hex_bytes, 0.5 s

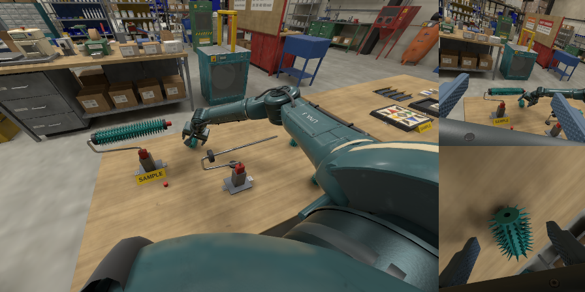R -133 500 563, -29 88 37, -93 -35 9, 89. L -383 -9 -94, 3 7 100, 100 -4 -3, 110. Base. Head -29 44. Camera 554, 0 69 72, 100 0 0

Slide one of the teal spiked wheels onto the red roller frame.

8017FD9168017F47F24FA800800800800800800000800800800800800
